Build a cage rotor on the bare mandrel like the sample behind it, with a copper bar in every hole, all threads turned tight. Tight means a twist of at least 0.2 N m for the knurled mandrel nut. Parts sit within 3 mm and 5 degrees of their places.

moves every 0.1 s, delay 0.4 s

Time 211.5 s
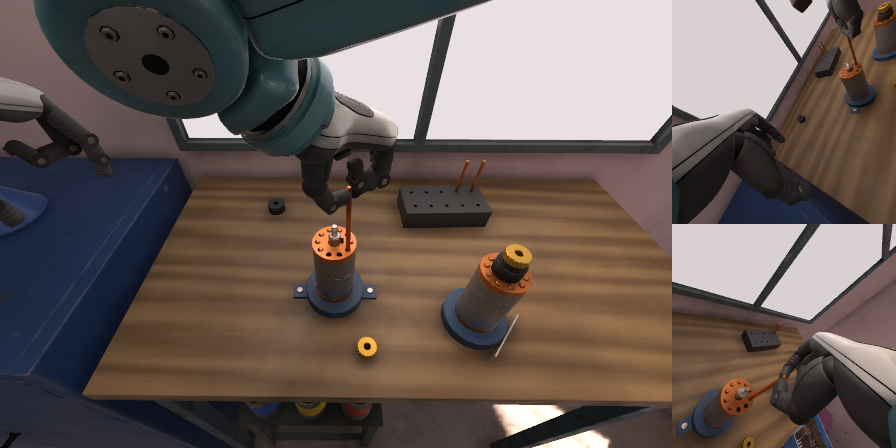C547 R505551307507600506581491557000t518537606i519553608m506544563e551490283 L430546308500600500449500414049t515497624i515410625m506456574e367526242 E501546

R501514501e504512510
R501519501499500501500t500506497e503518514
R501523501500500501500e501518513
R500527500e499518512
R500528500e499525515
R500525500e498524513
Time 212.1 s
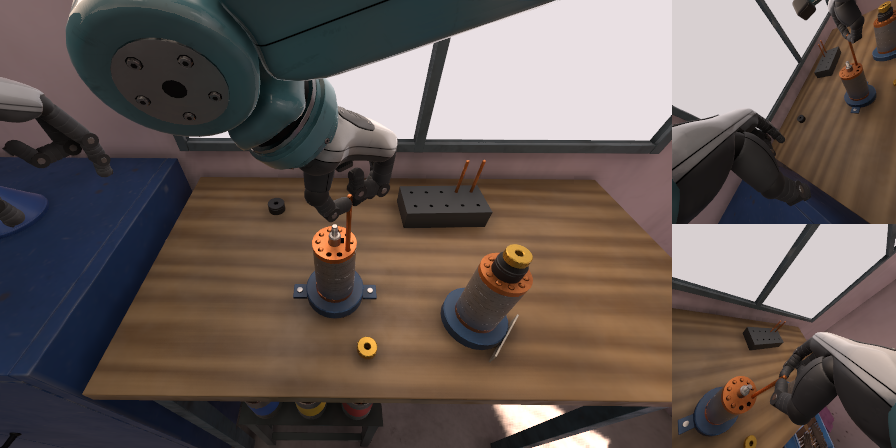C546 R506556308506600505582492557000t518537606i520553608m506544563e552495286 L430546308500600500449500414049t515497624i515410625m506456574e367526242 E501546

R500520500e499520510
R500513500e501514507
R500507500e501513506
hold
hold
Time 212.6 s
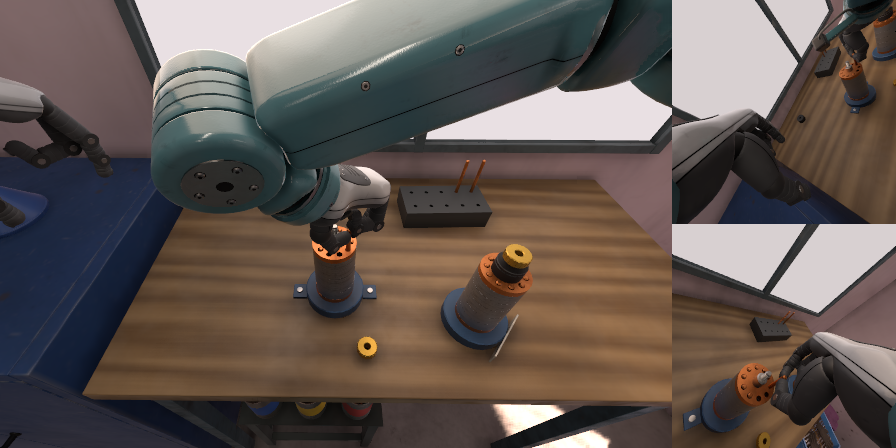C547 R506569308505600505582493557000t517537606i520553608m506544563e551506293 L430546308500600500449500414049t515497624i515410625m506456574e367526242 E501546

R500500500
hold
Rt501505498i500496498
Rt500502499i500498499
R500501500t500499500i500501500
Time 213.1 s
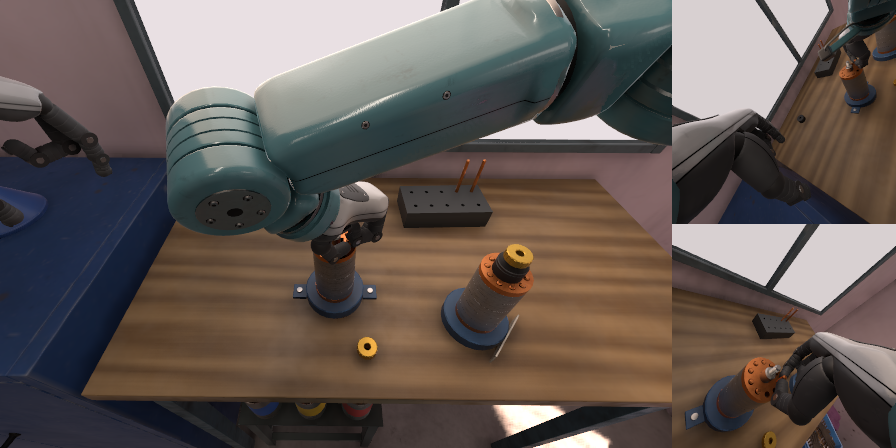C546 R506572308505600505582493557000t517537606i520553608m506544563e552509294 L430546308500600500449500414049t515497624i515410625m506456574e368526242 E501546

R500500500t500498500
R500499500t500498500i500502500
R500496500t500497500i500502500
R500493500t500495500i499507500m500500502
R503488503500497500500t500495500i499509500m500499506e504488495
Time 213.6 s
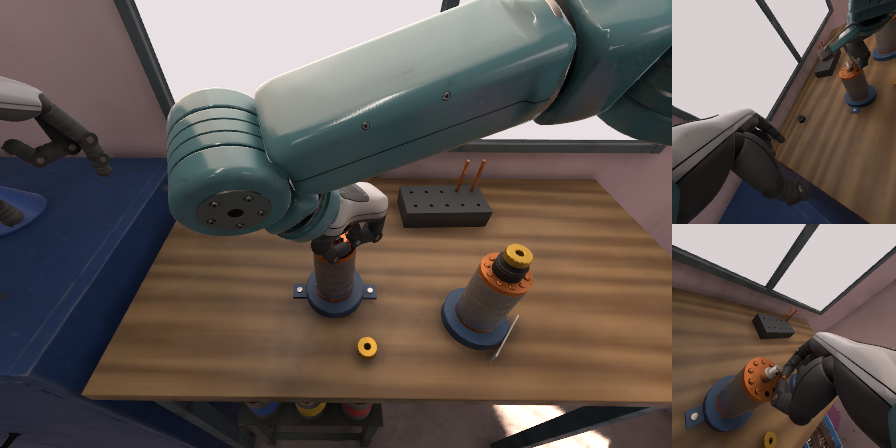C546 R506572308505600505582493557000t517536606i519554608m506544563e552509294 L430546308500600500449500414049t515497624i515410625m506456574e367526242 E501546

R508484508500493500500t500497500m500498507e511477490
R517487517500485500500m500499507e526473488
R527494526500477500500m500500505e541483491
R536500535500470500500m500501504e559497494
R540504540500465500500
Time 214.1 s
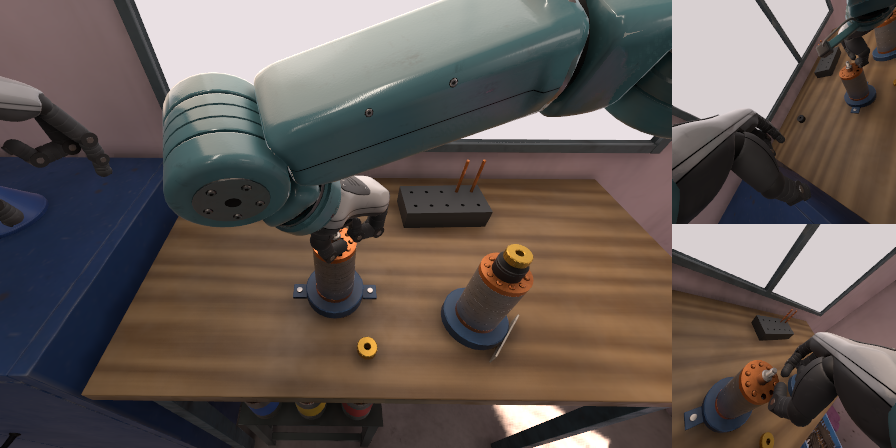C547 R507568309505600506580493560007t517530606i518562608m506544567e554504292 L430546308500600500449500414049t515497624i515410625m506456574e368526242 E501546

R543506542500463499500
R544506543500462499500
R544507543501462500500
R544507543501462500500
R541507540501465500500
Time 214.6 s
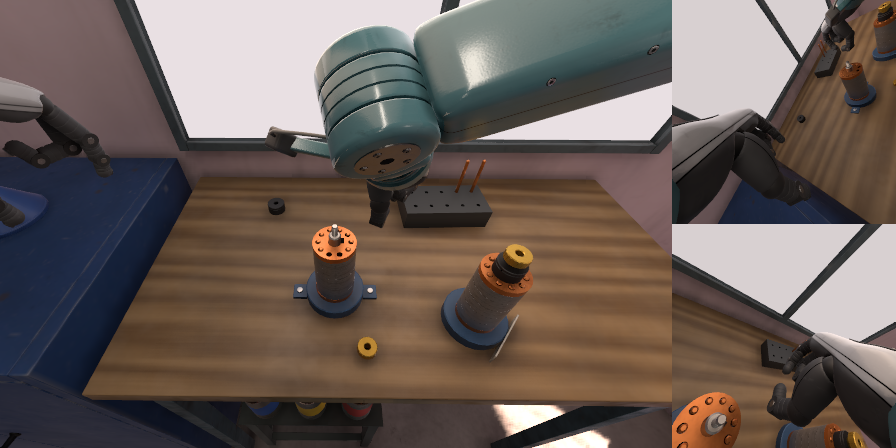C547 R523567325502600507541493591009t517530606i518564608m506544574e586503288 L430546308500600500449500414049t515497624i515410625m506456574e367526242 E501546

R537506538500468500500
R534505535501470500500
R533505533501472500500
R529505528501476500500
R521505522501481500500
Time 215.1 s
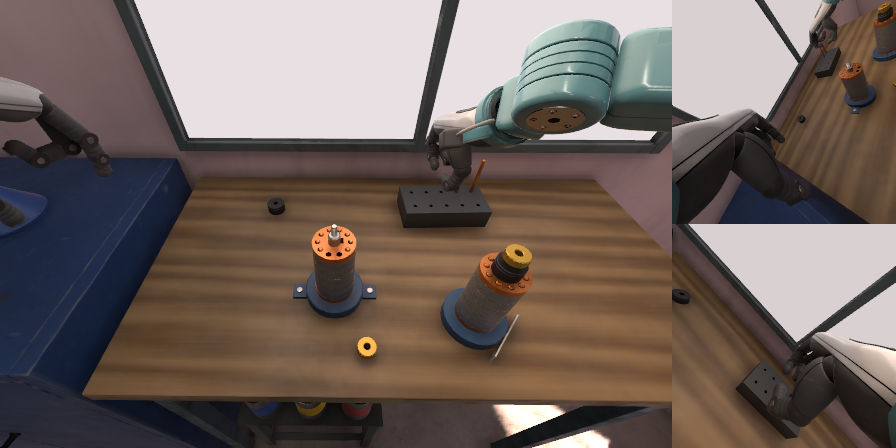C546 R545571347498600507476493597009t517530606i518564608m506544574e612518277 L430546308500600500449500414049t515497624i515410625m506456574e367526242 E501546

R513505514501487499500
R507504507501493499500
R503502503501497500500
hold
hold
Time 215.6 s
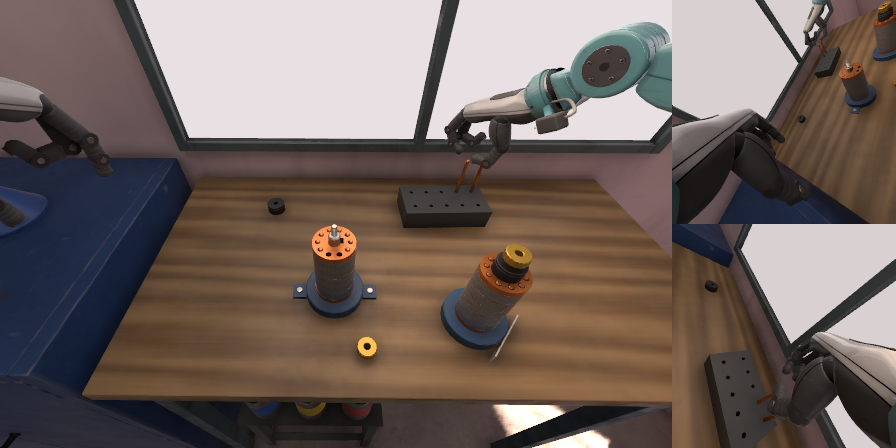C547 R560573362494600506438492578009t517530606i518564608m506544574e613527279 L430546308500600500449500414049t515497624i515410625m506456574e367526242 E501546

hold
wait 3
R500503500
R500506500
R500510501
R500512501e499501501
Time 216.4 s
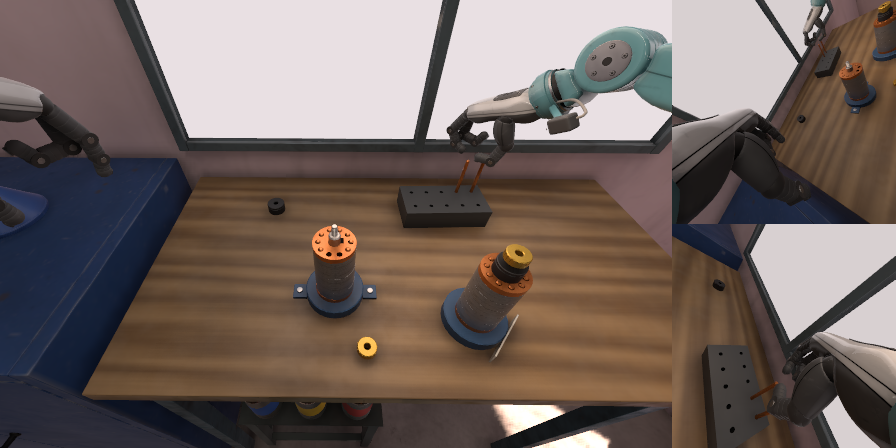C547 R561574363494600507435491575009t517530606i518564608m506544574e613528279 L430546308500600500449500414049t515497624i515410625m506456574e367526242 E501546

R500511500
R500506500
hold
hold
R500500500
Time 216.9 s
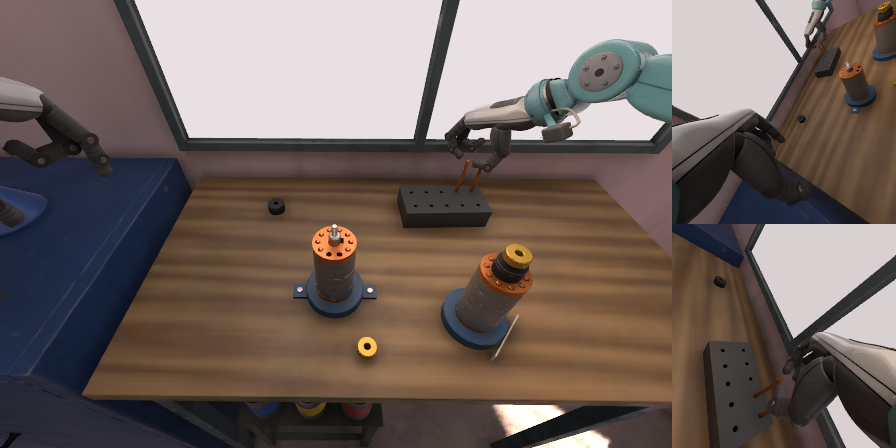C547 R561578364495600507435491575009t517530606i518564608m506544574e613529280 L430546308500600500449500414049t515497624i515410625m506456574e367526242 E501546

hold
Rt500503500i500496499
Rt500505500i500494499
hold
Ri500495500
Ri500495500
Rt500501500
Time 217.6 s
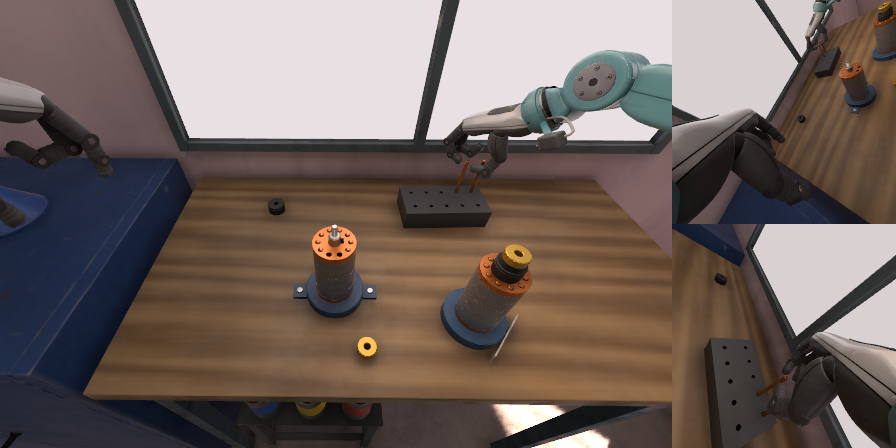C547 R561580364494600507435491575005t517532606i518561608m506544574e613530280 L430547308500600500449500414049t515497624i515410625m506456574e367526242 E501546

Rt500502500i500495500
Rt500503500i500495500
Rt500499500i500499500
Rt501501498i501499498
Rt501504497i501497497m500500497
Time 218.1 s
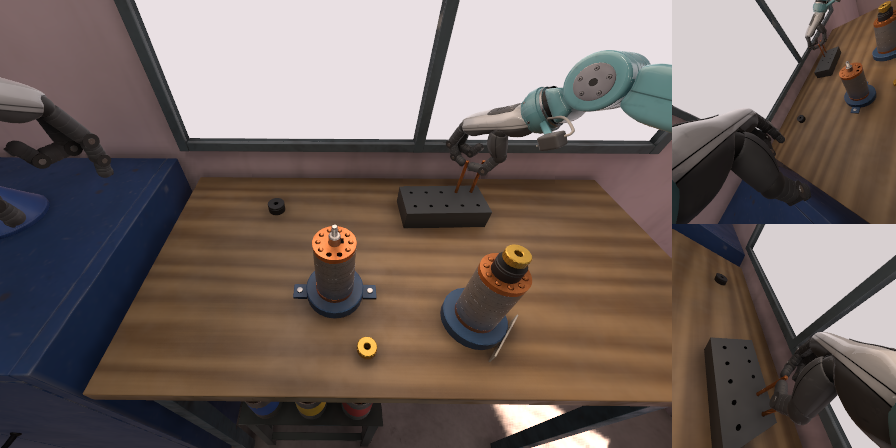C546 R561580364494600507435491575000t517536607i519553609m506544574e613530280 L430547308500600500449500414049t515497624i515410625m506456574e367526242 E501546

Rt501506497i501496497
Rt500505498m500500497
R500497500i500495498m500500497
R500492500m500500497
R500482500t501505498i501495498m500500497
R499472500500499500500m500500497
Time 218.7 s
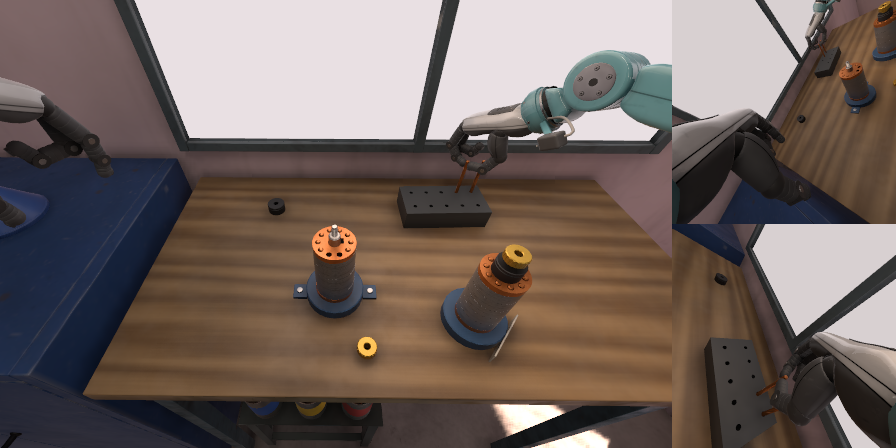C547 R561580364494600507435491575000t518537605i519553607m507544571e613530280 L430547308500600500449500414049t515497624i515410625m506456574e367526242 E501546

R498460499500498500500
R496452496500496499500m500500497
R487453488500490499500e494480500
R475460478499484500500m500500497e494482500
R465470468499481500500
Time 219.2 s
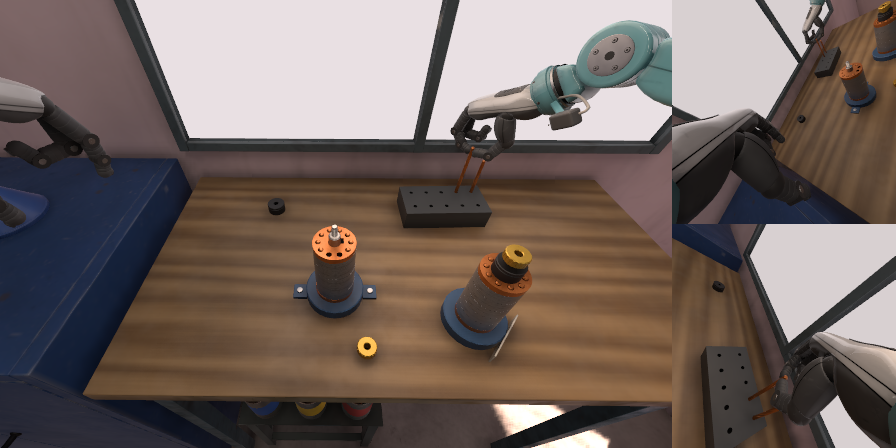C547 R560568364494600507434491574000t518537606i519553608m507544567e612526280 L430547308500600500449500414049t515497624i515410625m506456574e367526242 E501546

R458479462500480500500
R454483459500479500500m500501499
R454484459499479500500
R454485459499479500500e488490506
R454485459499479500500e486490507
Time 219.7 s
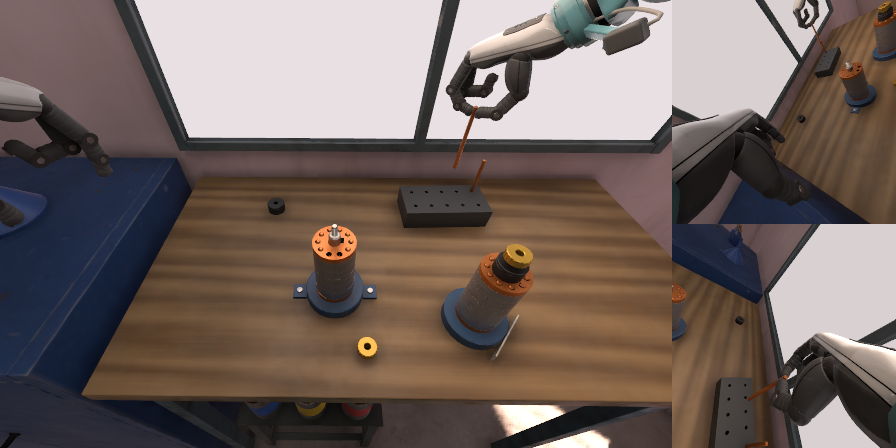C547 R546548350494600505416492553000t518537606i519553608m507544563e610518279 L430546308500600500449500414049t515497624i515410625m506456574e367526242 E501546

R454485459500479501500e484490508
R454487459500479501500
R454491459499479500500
R455497460499479500500
R460506465499480500500
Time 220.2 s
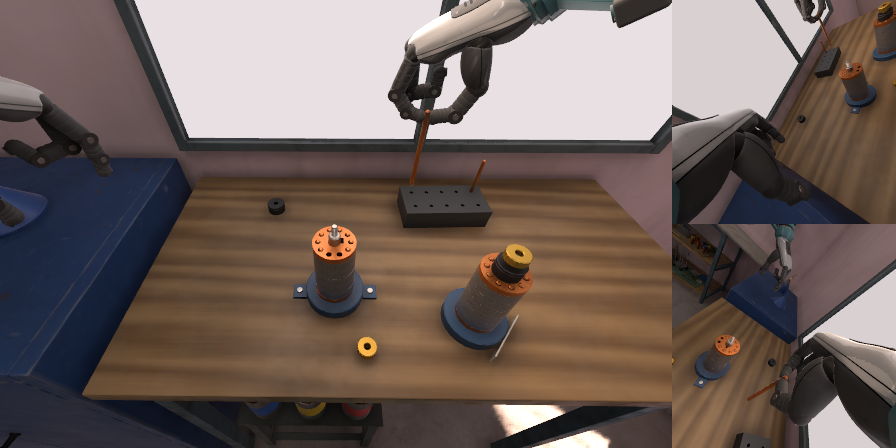C546 R519540326492600502401492513000t518537606i519553608m507545563e603513283 L430547308500600500449500414049t515497624i515410625m506456574e367526242 E501546

R469514472499482501500e479504512
R481521483500486501500
R491522492500490501500
R498517498500494500500
R500509500
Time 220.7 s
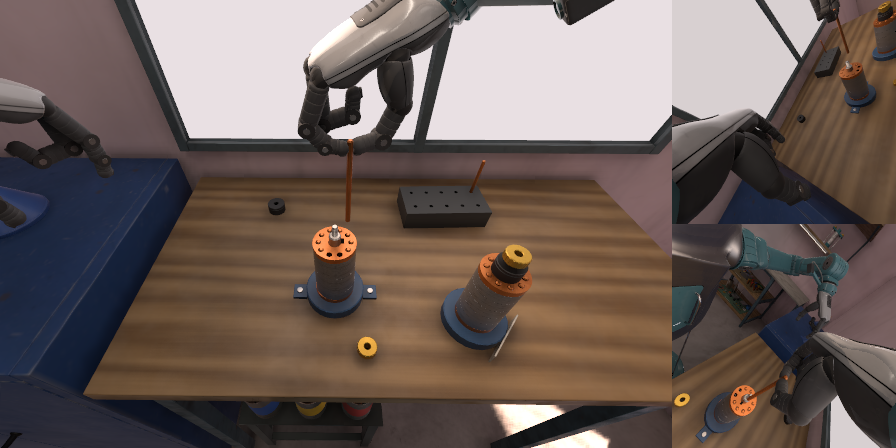C547 R500541309493600499402492480000t518537606i519553608m507545563e590513290 L430547308500600500449500414049t515497624i515410625m506456574e368526242 E501546

hold
R500501500
hold
hold
hold
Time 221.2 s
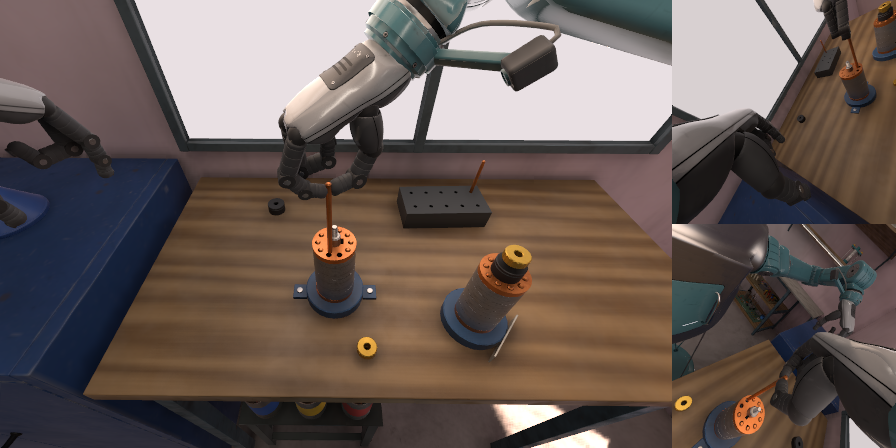C546 R498548307492600498405492471000t518537606i519553608m507545563e588517292 L430547308500600500449500414049t515497624i515410625m506456574e367526242 E501546

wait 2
R500501501
R499502501
R499504501
R499504501
R500505500
R500505500
R500504500
hold
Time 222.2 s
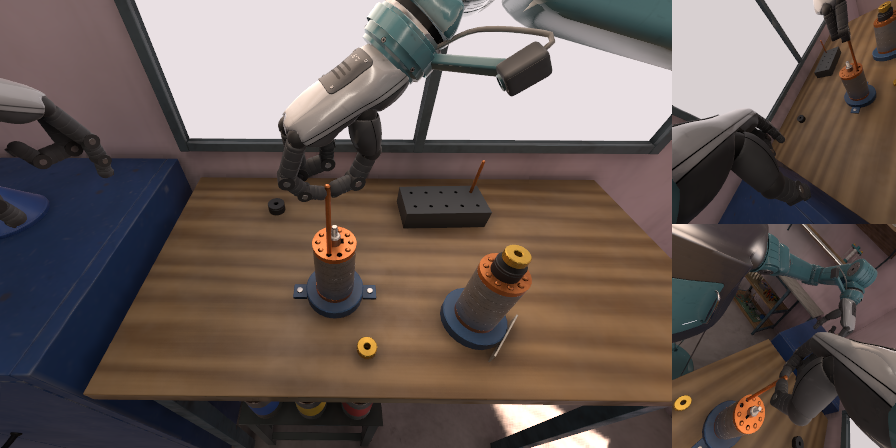C547 R497550307492600498405492471000t518537606i519553608m507545563e588518293 L430547308500600500449500414049t515497624i515410625m506456574e367526242 E501546

R500501500
hold
hold
hold
R500502500i501494497
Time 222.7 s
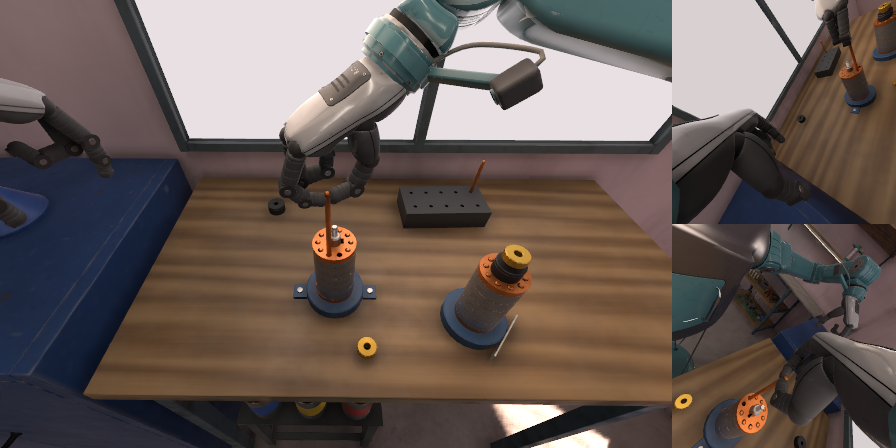C547 R497552307492600498405492471000t518537606i519553608m507545563e588518293 L430547308500600500449500414049t515497624i515410625m506456574e367526242 E501546

R500504500t501506498
R500509500
R500514500i501494496
R500519500
R500523500e503508501
R500527500e503509501
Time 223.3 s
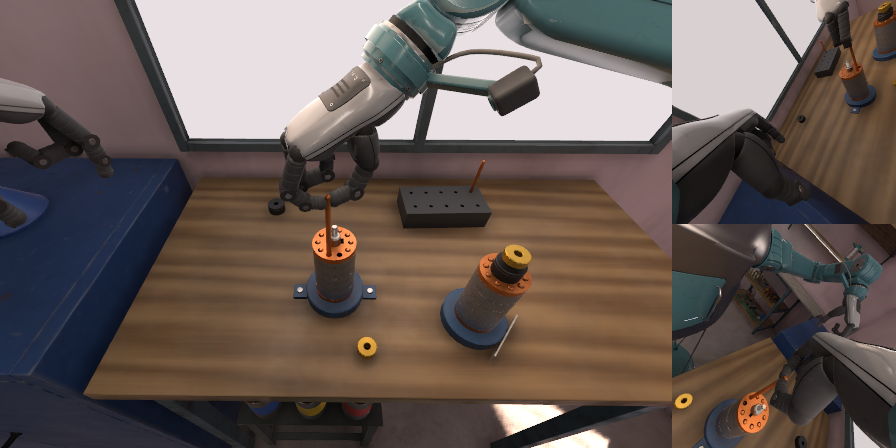C547 R497554307492600498405492471000t518537606i519553608m507545563e589520293 L430547308500600500449500414049t515497624i515410625m506456574e367526242 E501546

R500528500
R500524500
R500519500
R500513500
R500507500
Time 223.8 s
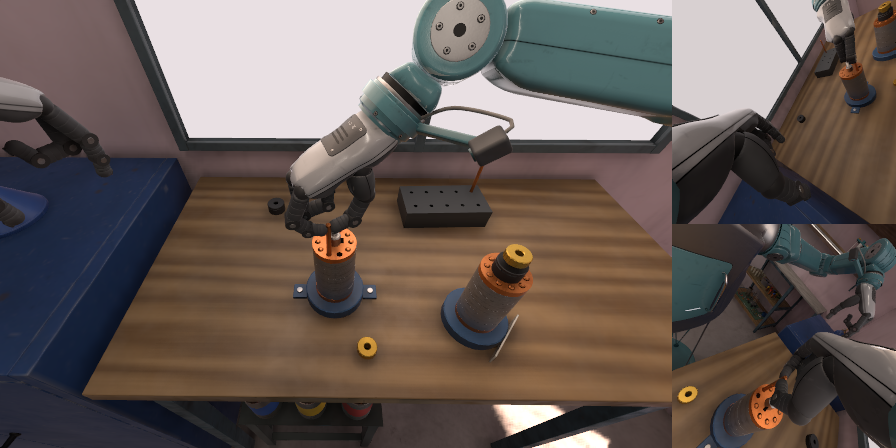C547 R497566307492600498405492471000t518537606i519553608m507545563e590525294 L430546308500600500449500414049t515497624i515410625m506456574e367526242 E501546

R500502500
hold
hold
R500501500t501503498i501497498
Rt501500500i500499500
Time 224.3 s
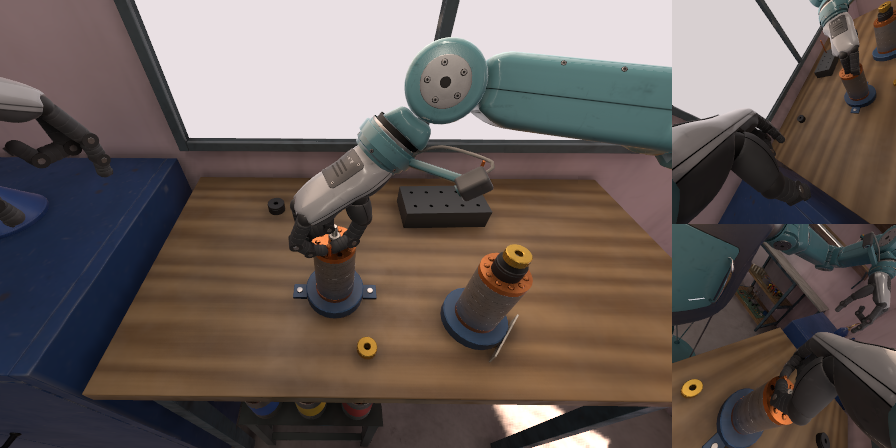C547 R497572307492600498405492471000t518537606i519553608m507545563e590528294 L430546308500600500449500414049t515497624i515410625m506456574e367526242 E501546

Rt500499500i500501500
R500499500t500498500i500502500
R500496500t500498500i500502500
R500492500t500497500i500503500
R500484500t500493501i499509499m500499504
R502476502500502500500t500496500m500499506e501486497
R511473509500505500500i499506500e507485494
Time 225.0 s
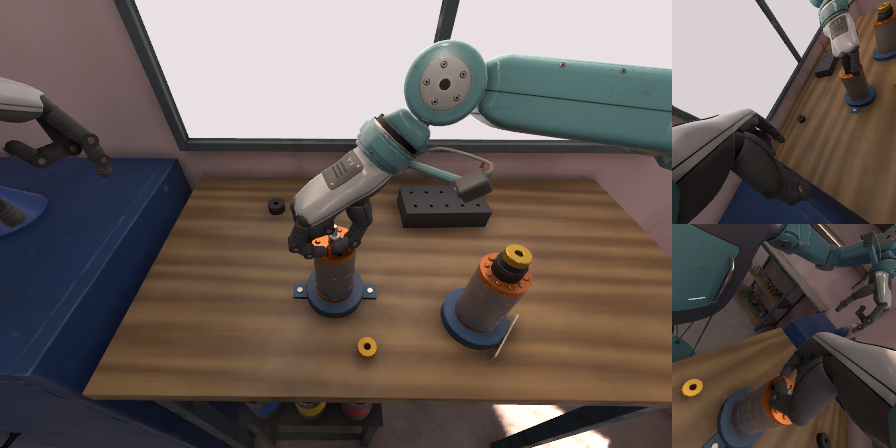C547 R497572307492600498405492471000t518534606i519555608m507545563e590528294 L430546308500600500449500414049t515497624i515410625m506456574e367526242 E501546

R522476517499507500500m500500506e515491491
R534488528499508500500m500500506e520500490
R543500535500509500500e524505488
R547508538500510500500e524510488
R548510538500510500500e521511489
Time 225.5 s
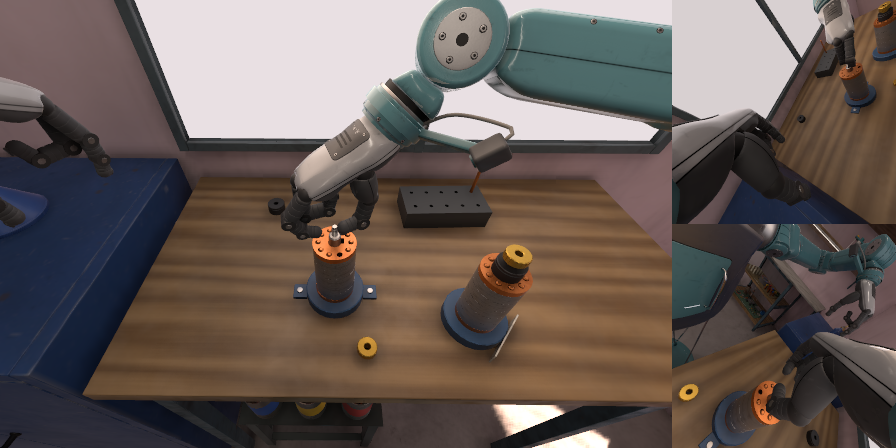C546 R501561310492600499403492475009t518530607i518563607m507544568e593523292 L430546308500600500449500414049t515497624i515410625m506456574e368526242 E501546

R548511538500510499500e516509491
R547511538500509499500e511507493
R547511538500509500500
R547511538500509500500
R548512539501510499500
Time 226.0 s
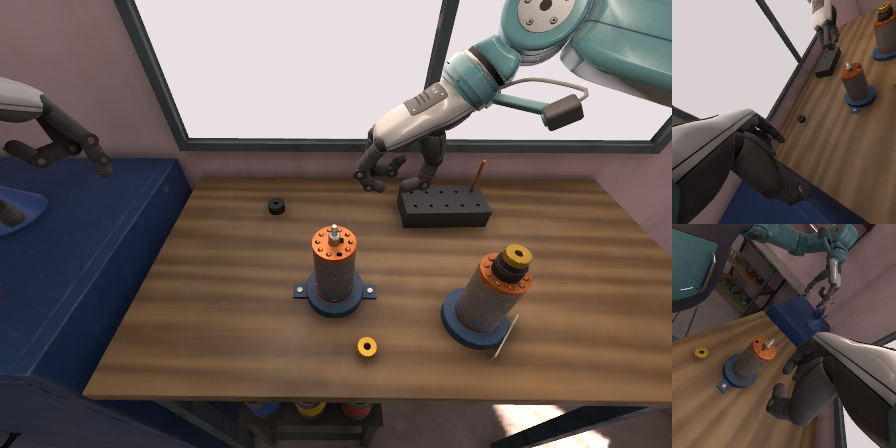C546 R524562328491600499401491492009t518530606i518563608m507544574e604527286 L430546308500600500449500414049t515497624i515410625m506456574e367526242 E501546

R547511538501510499500
R544510535500509499500
R539510532500508499500
R531510527501506499500
R523509520501504499500
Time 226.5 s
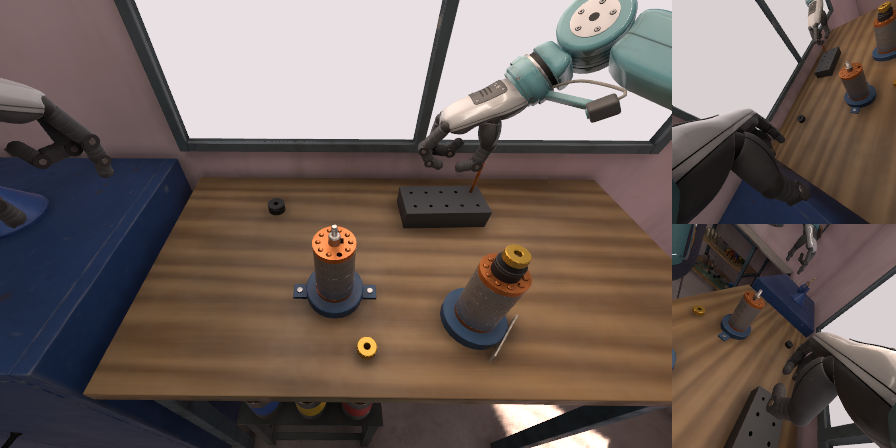C547 R549569349491600501401491510009t518530606i518563608m507544574e606532286 L430547308500600500449500414049t515497624i515410625m506456574e367526242 E501546

R513505512500503500500
R506503505
hold
R500501501
hold
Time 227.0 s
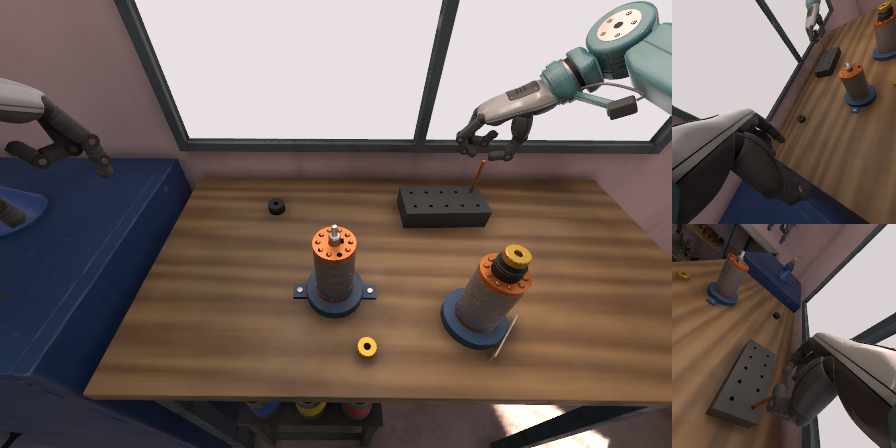C547 R567574363492600501403492521009t518530606i518563608m507544574e598535291 L430547308500600500449500414049t515497624i515410625m506456574e367526242 E501546

hold
hold
hold
hold
R501502500
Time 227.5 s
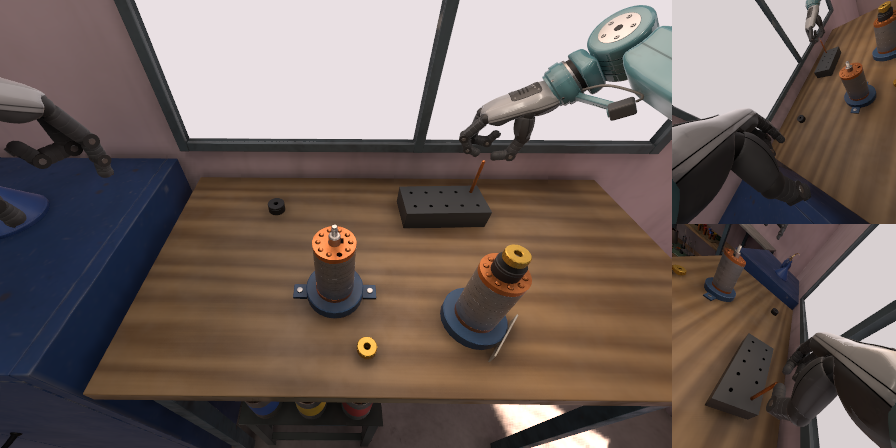C547 R567575364492600501403492522009t518530606i518563608m507544574e597535292 L430547308500600500449500414049t515497624i515410625m506456574e367526242 E501546

R501505500501500500500
R501509500e505501498
R500512499
R500510500
R500506500
hold
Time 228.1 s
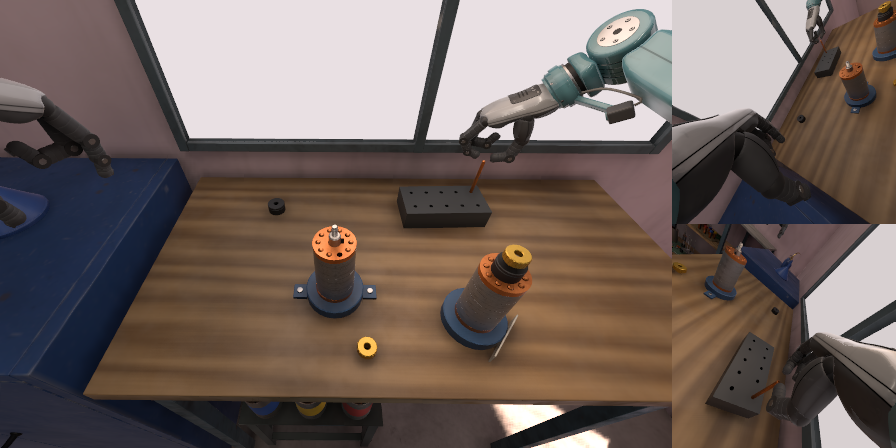C546 R568577364492600502403492522009t518530606i518563608m507544574e598535291 L430546308500600500449500414049t515497624i515410625m506456574e367526242 E501546

hold
hold
Rt499505500i500495500
hold
Ri501495500
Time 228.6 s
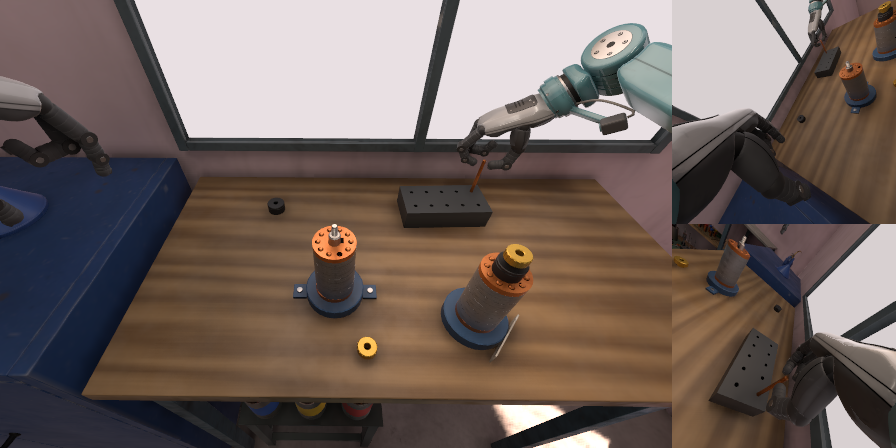C547 R568579363492600502403491522009t518530606i518563608m507544574e599536290 L430546308500600500449500414049t515497624i515410625m506456574e367526242 E501546

Ri500495500
Rt500502500i500495500
Ri500495500
Rt501502500i501495500
Rt500499500i500499500
Rt501501498i501498498
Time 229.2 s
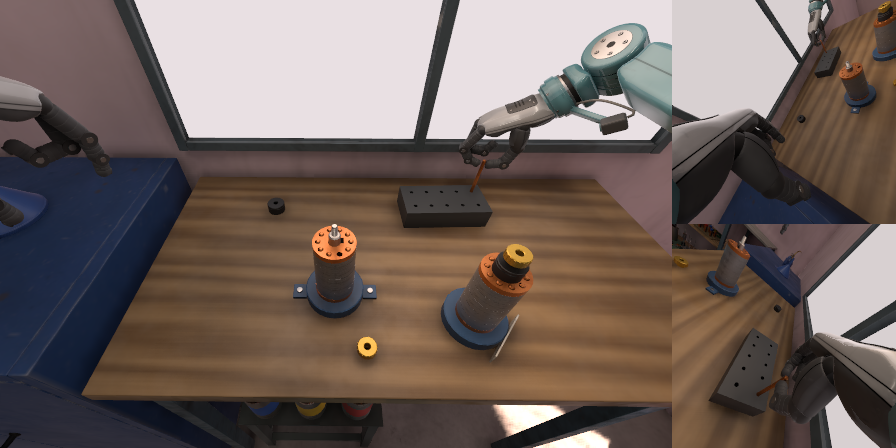C547 R568579363492600502403491522000t517535607i518556608m507544574e599536290 L430546308500600500449500414049t515497624i515410625m506456574e367526242 E501546

Rt501503497i501497497m500500497
Rt501505497i501495497
Rm500500497
R500499500t500505498m500500497
R500496500m500500497
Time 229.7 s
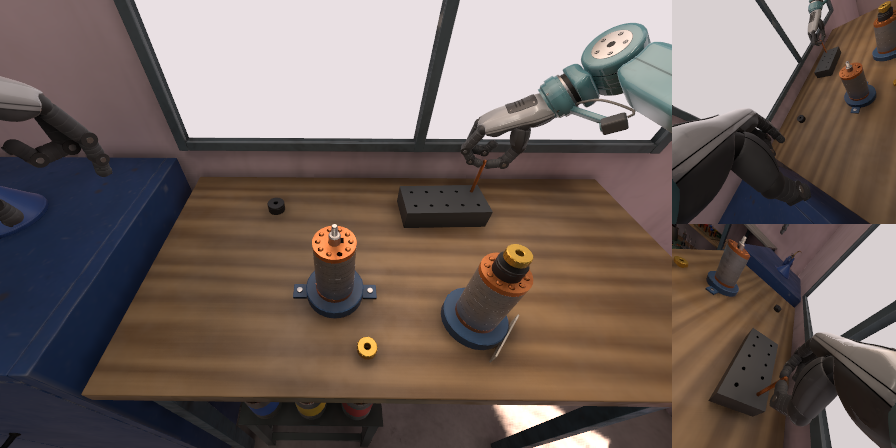C547 R568579363492600502403491522000t518536606i519553607m507544573e599536290 L430546308500600500449500414049t515497624i515410625m506456574e367526242 E501546

R500488500m500500497
R500478500i501495498m500500497
R497467498
R492459493500500499500t501505498m500500497
R482459484
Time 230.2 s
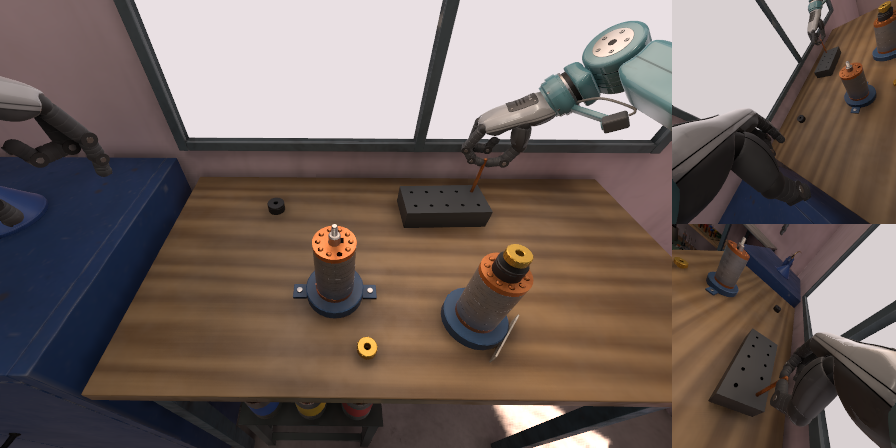C547 R568577363492600502403491522000t518536605i519553607m507544568e599535290 L430546308500600500449500414049t515497624i515410625m506456574e367526242 E501546

R469467474e520482483
R460477466m500501498e522485481
R455484461
R452488460
R452488460
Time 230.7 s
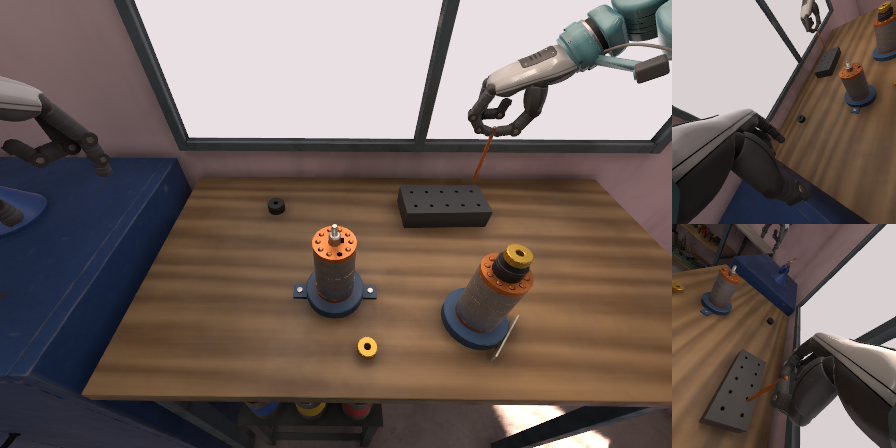C547 R560558357493600503403492522000t518536606i520552608m507544564e603526287 L430546308500600500449500414049t515497624i515410625m506456574e367526242 E501546

R452488459e502488495
R452488459e498484497
R452489459e494485500
R452490459e489482502
R453493461
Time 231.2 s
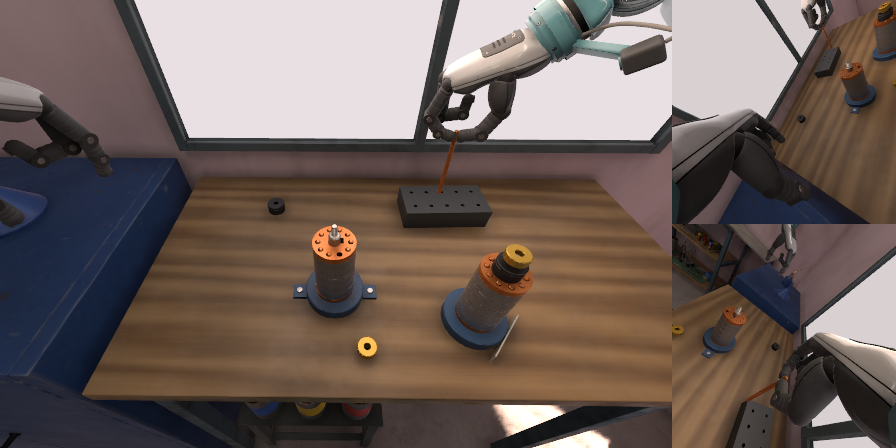C546 R535551336493600503403493522000t518536606i520552608m507545563e609520281 L430546308500600500449500414049t515497624i515410625m506456574e367526242 E501546

R456497464
R463500469
R472502475
R482504484
R490504492e496494500
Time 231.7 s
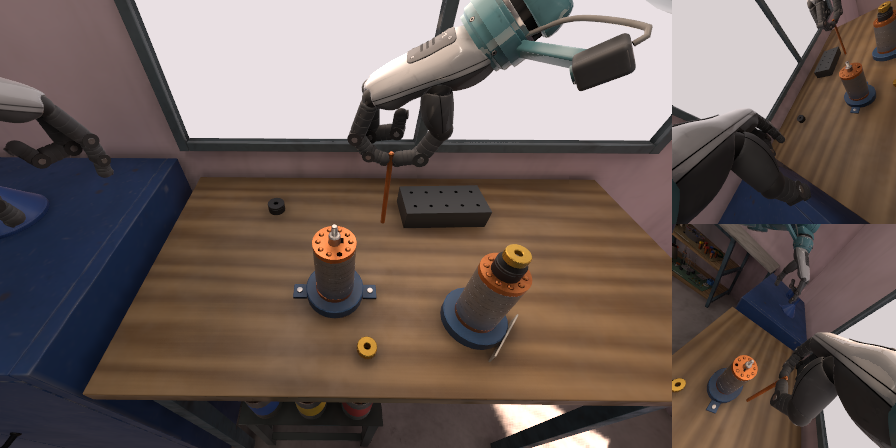C547 R510547315493600503403493522000t518536606i520552608m507545563e603511282 L430546308500600500449500414049t515497624i515410625m506456574e368526242 E501546

R496502497
hold
hold
R500500500
hold
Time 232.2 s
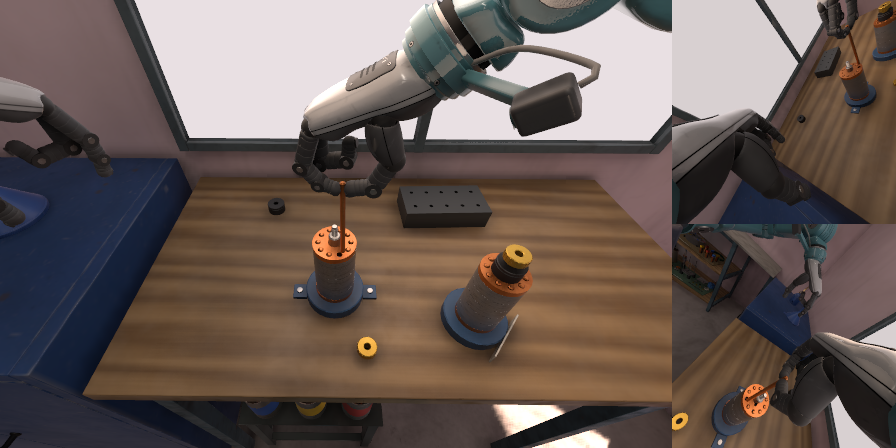C547 R501548307493600502403492522000t518536606i520552608m507545563e598507284 L430546308500600500449500414049t515497624i515410625m506456574e367526242 E501546

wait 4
R499501500
R499502501
R499503501
R499504501
R499505500501500500500
R500505500
R500503500
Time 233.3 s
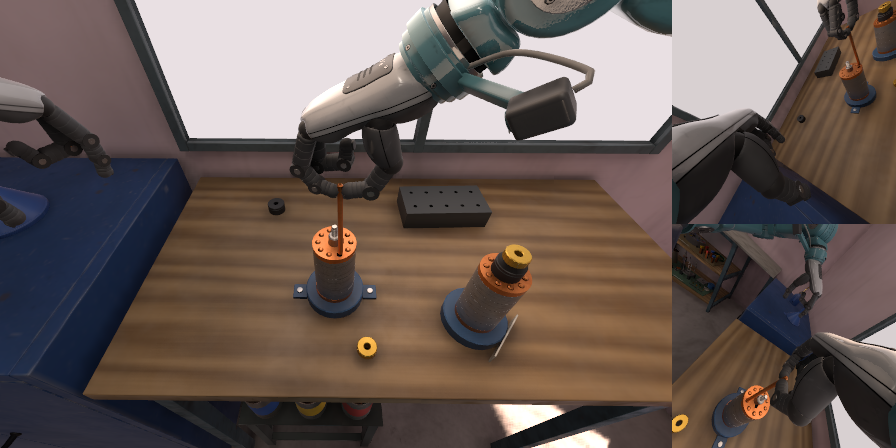C547 R501549307492600502403492522000t518536606i520552608m507545563e598508284 L430547308500600500449500414049t515497624i515410625m506456574e367526242 E501546

R500502500
hold
hold
hold
R500502500t502506498i501494496
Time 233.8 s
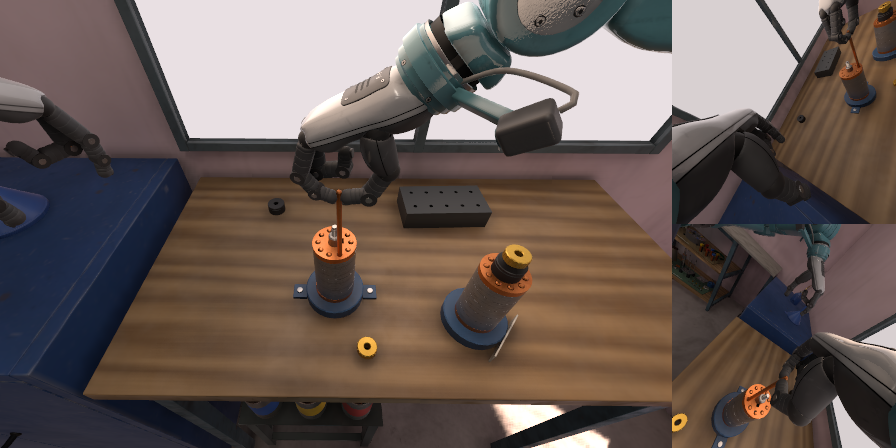C547 R501551308492600503403492522000t518536606i520552608m507545563e598508284 L430547308500600500449500414049t515497624i515410625m506456574e367526242 E501546

R501506500
R501512500500500501500
R501518500i500493496
R501525500500500501500
R500529500
R500528500e501508503
